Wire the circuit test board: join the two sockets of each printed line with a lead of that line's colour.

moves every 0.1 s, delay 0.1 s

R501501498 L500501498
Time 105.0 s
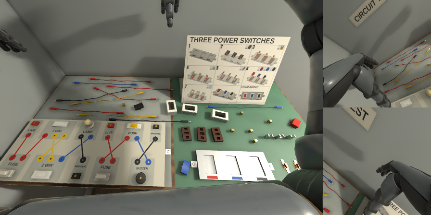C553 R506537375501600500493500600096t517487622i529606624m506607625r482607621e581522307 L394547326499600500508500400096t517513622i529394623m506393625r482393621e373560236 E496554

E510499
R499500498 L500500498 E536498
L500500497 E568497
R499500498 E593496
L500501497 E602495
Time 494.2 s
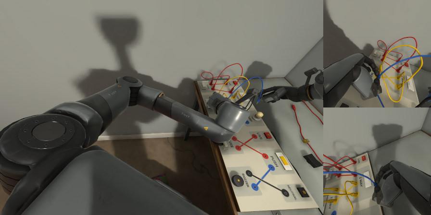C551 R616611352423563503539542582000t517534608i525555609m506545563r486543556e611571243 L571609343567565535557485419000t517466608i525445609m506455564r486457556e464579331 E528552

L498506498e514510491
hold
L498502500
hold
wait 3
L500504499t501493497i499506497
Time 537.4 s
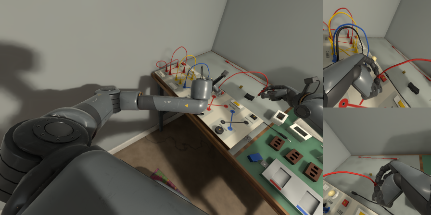C551 R618602356437559550571517568000t518534608i525555609m506545563r486543556e622572223 L571609366579561509523484404000t518465607i525443608m506455564r486457556e451588328 E528552

hold
hold
hold
L502506499501500499500t501495498
L503511498503500499500t501494498
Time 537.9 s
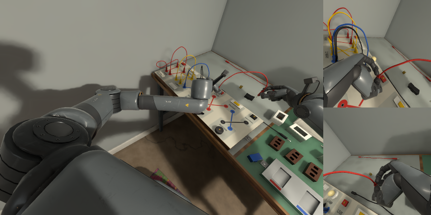C551 R618602356437559550571517568000t518534608i525555609m506545563r486543556e622572224 L572609366579561509523484404000t518465607i525443608m506455564r486457556e451588328 E528552

L502512499i500506497
L500510500
L498507501
L497505501
L497505501500500501500
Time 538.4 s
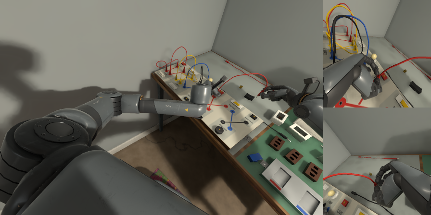C551 R618602356437559550571517568000t518534608i525555609m506545563r486543556e622572224 L572614366580560510523486404000t518465608i525443609m506455564r486457556e451591326 E528552

L498504500500500502500
L498502500499500507500
L498501499499500512500e510486510
L499500499500500514500
L499500500500500514500
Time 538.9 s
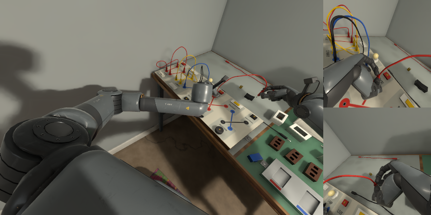C551 R618602356437559550571517568000t518534608i525555609m506545563r486543556e622572224 L571615366573567510524488404000t518465608i525444609m506455564r486457556e453588328 E528552

L500501500499500509500
hold
L499501500
hold
hold
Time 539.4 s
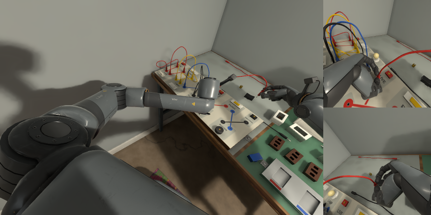C551 R618602356437559550571517568000t518534608i525555609m506545563r486543556e622572224 L570615366564577509526490404000t518465608i525444608m506455564r486457556e456585330 E528552

L500503500501500498500t501492496i500507495
L501505501501500497500t501489494i499510493
L500506501500500498500t502487493i499511493
R500501501 L500506501t503484492i499513492
Lt504481490i499515490
